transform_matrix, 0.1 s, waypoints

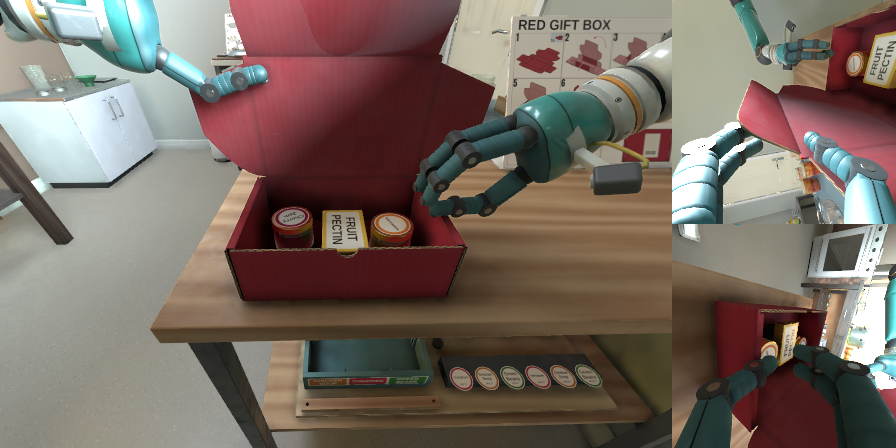R 437 -134 103, 5 82 -57, -15 57 80, 16, tips 0 -16 144, 12 18 146, -12 18 147. L 525 55 243, 14 -97 -17, 11 19 -98, 45, tips 0 31 146, 12 -32 147, -12 -31 146. Base. Head -4 37. Camera 193 -6 257, 80 -6 -60, -7 -100 0
right matrix: -0.987 -0.154 0.050 0.437 -0.048 0.575 0.817 -0.134 -0.154 0.804 -0.575 0.103; gripper: 0.016; thumb: 0.000 -0.016 0.144; index: 0.012 0.018 0.146; middle: -0.012 0.018 0.147
left matrix: -0.984 0.107 0.142 0.525 -0.121 0.187 -0.975 0.055 -0.130 -0.977 -0.171 0.243; gripper: 0.045; thumb: 0.000 0.031 0.146; index: 0.012 -0.032 0.147; middle: -0.012 -0.031 0.146
base: 0.000 0.000 0.000
head: -0.070 0.646

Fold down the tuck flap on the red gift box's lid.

right matrix: -0.987 -0.157 0.043 0.435 -0.056 0.577 0.815 -0.134 -0.152 0.802 -0.578 0.095; gripper: 0.036; thumb: 0.000 -0.036 0.148; index: 0.012 0.018 0.147
left matrix: -0.891 0.378 0.253 0.517 -0.157 0.265 -0.951 0.059 -0.427 -0.887 -0.176 0.226; gripper: 0.044; thumb: 0.000 0.031 0.145; index: 0.012 -0.030 0.147; middle: -0.012 -0.031 0.147
head: -0.067 0.646
